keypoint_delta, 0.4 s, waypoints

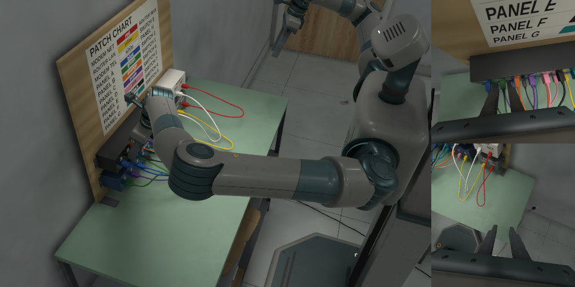R 252 784 1412, -31 95 2, 9 0 100, 34. L -241 888 929, -39 91 15, 34 -1 94, 23. Base. Camera 1054, 1 67 74, 100 -2 0

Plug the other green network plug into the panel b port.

R500500500 L509482498500500500500500500 B500500500
